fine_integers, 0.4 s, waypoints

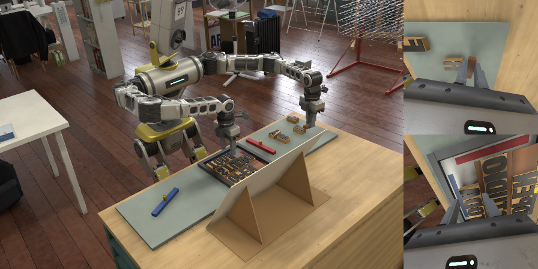R 411 14 74, -1 0 -100, 100 -3 -1, 53. L 510 406 70, 1 0 -100, 97 -22 1, 16. Base. Camera 1405 -774 904, -71 48 -51, 60 79 -10
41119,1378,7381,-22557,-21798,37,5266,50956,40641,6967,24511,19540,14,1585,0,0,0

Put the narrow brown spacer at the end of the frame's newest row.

41189,-5482,7632,-27751,-14630,-9,5266,47983,30329,7509,28095,14024,-50,892,18,-2,-4
